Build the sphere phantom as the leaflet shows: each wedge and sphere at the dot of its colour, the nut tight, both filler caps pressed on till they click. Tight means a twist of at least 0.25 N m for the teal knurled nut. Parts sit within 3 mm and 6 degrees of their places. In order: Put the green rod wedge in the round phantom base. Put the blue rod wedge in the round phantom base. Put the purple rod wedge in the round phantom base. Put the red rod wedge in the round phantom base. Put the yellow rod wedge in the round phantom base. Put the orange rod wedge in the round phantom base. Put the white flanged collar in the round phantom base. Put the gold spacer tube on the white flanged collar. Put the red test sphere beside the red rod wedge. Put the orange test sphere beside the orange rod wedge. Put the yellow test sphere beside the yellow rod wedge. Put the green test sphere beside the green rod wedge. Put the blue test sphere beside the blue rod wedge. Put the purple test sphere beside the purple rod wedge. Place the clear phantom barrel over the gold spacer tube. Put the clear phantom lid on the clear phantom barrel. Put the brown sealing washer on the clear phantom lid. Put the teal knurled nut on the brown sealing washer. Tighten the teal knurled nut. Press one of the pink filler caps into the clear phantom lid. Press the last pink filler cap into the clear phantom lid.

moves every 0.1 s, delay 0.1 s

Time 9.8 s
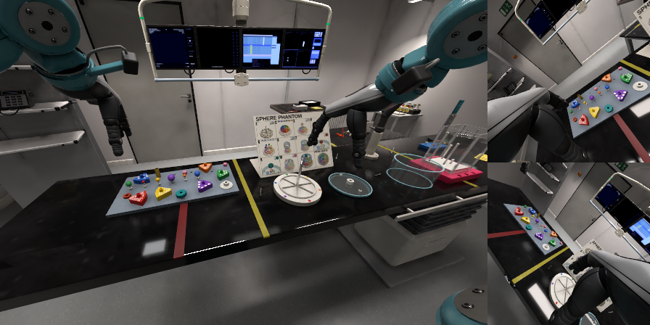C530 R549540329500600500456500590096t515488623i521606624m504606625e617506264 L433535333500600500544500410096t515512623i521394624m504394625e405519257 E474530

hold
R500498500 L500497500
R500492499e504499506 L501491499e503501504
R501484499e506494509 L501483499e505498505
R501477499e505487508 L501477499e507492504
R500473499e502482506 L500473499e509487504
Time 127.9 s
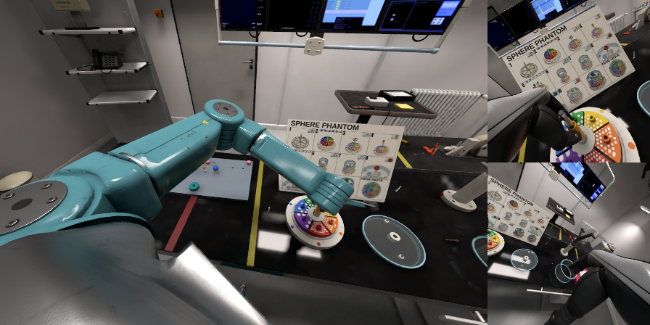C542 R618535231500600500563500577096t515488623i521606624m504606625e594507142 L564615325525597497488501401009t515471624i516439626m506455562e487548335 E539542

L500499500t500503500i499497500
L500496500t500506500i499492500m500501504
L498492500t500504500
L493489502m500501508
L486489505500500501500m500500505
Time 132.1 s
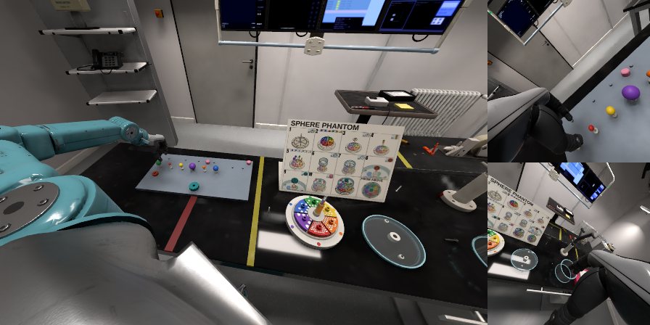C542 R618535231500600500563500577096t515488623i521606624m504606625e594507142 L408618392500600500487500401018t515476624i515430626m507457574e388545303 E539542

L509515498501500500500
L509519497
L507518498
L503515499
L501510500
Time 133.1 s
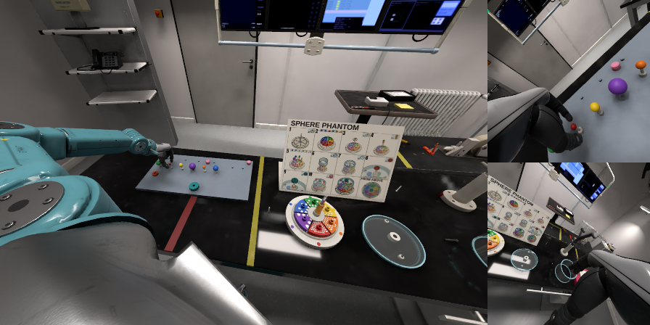C542 R618535231500600500563500577096t515488623i521606624m504606625e594507142 L413629391500600501487501401015t515474624i515432625m507456574e391545307 E539542

Lt500496500i500503500
Lt500496500
Lt500496500i500504500
Lt500496500i500504500
Lt500496500
Lt500496500i500504500
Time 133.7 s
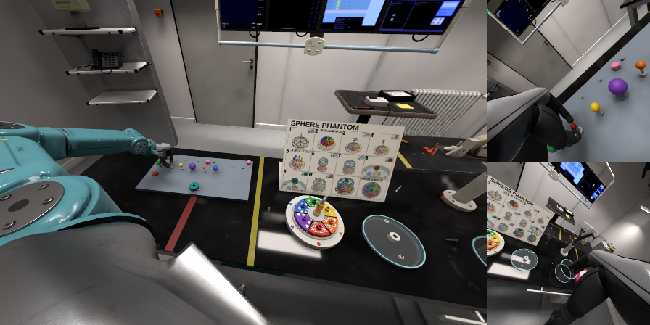C542 R618535231500600500563500577096t515488623i521606624m504606625e594507142 L413629391500600501487501401007t515469624i515437625m507456574e391545307 E539542

Lt500496500i501504500
Lt500496500
Lt500496500i501504500
Lt500499500i500501500
Lt500496498i500505498m500500498
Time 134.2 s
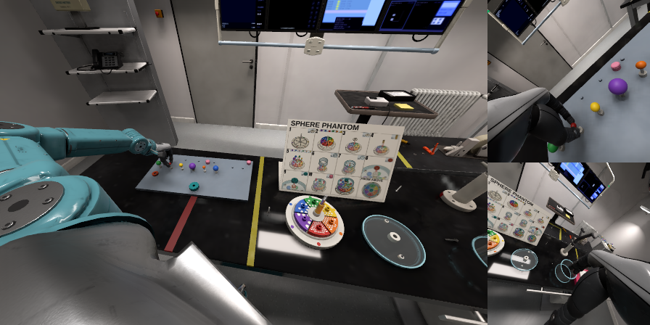C542 R618535231500600500563500577096t515488623i521606624m504606625e594507142 L413629391500600501487501401001t515464625i516440626m506456574e391545307 E539542

Lt501493497i501507497m500500497
Lm500500497
Lt501492498m500500497
Lm500500497
Lm500500497
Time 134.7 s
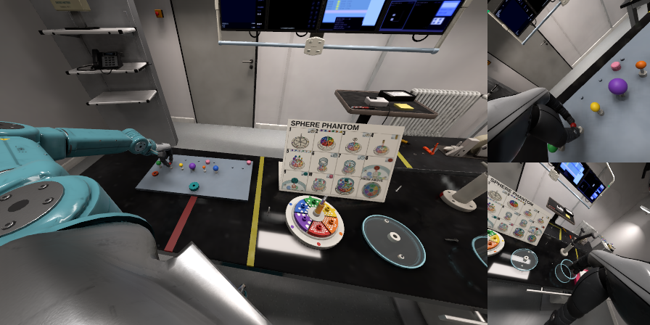C542 R618535231500600500563500577096t515488623i521606624m504606625e594507142 L413629391500600501487501401000t515464624i516441625m507456570e391545307 E539542

Li501507498m500500497
L500498500
L500494500m500500497
L501489499
L503486497500501500500m500500497e495502491
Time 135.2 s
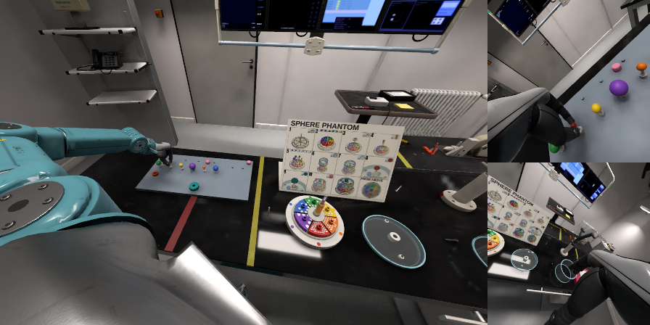C542 R618535231500600500563500577096t515488623i521606624m504606625e594507142 L413627391500600501487501401000t516463624i516441625m507456566e390545307 E539542

L512484492500505500500e493502487
L524485483500510500500e492501486
L537487475500514500500m500499498e492498485
L546489469500517500500e493498487
L551490468500519500500e496499492
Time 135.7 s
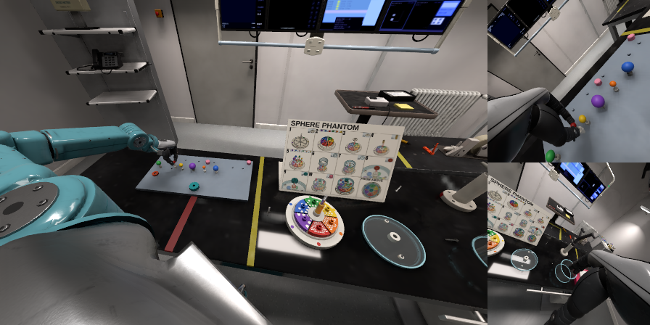C542 R618535231500600500563500577096t515488623i521606624m504606625e595507142 L424620383500600501472501404000t516463624i516441625m507455563e387545301 E539542

L553491468500520500500e498500497
L555492469500520499500e501500503
L555494470499519499500e504499509
L556496472499519499500e508499516
L557497473500519499500e511499521
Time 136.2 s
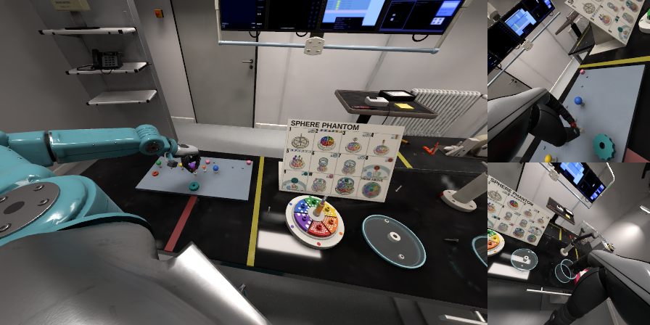C542 R618535231500600500563500577096t515488623i521606624m504606625e594507142 L452615367500600501441501420000t516463624i516441625m507455562e386544300 E539542

L557498473500519499500e515500525
L557498473500519499500e518499529
L557497474500519499500e522499531
L557497473500519499500
L556496473500519500500
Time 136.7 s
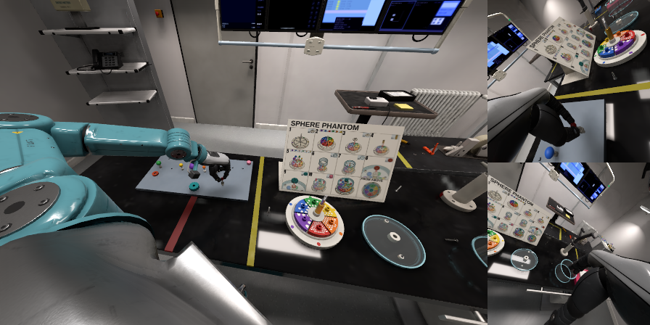C542 R618535231500600500563500577096t515488623i521606624m504606625e595507142 L482614353502600502417502445000t516463624i516441625m507455562e395544314 E539542

L556496472500519500500
L556496472499519499500
L556496472499519499500e544498532
L556496472500519499500e549496530
L556496472500519499500e554493527
